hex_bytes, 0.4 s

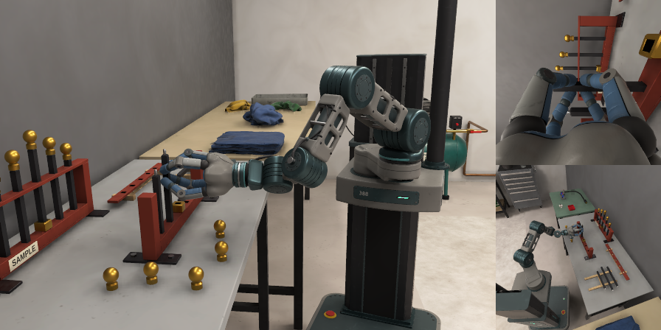R -196 294 1043, -99 1 14, -10 71 -70, 18, tips 0 -18 155, 17 0 157, 0 19 156, -19 0 156. Base. Camera 452, -1 26 97, 100 3 0

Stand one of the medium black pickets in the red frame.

81981A7FD800800800D6A7F369E8ADA2C7E698F7D3A1996C5F87E6951800800800
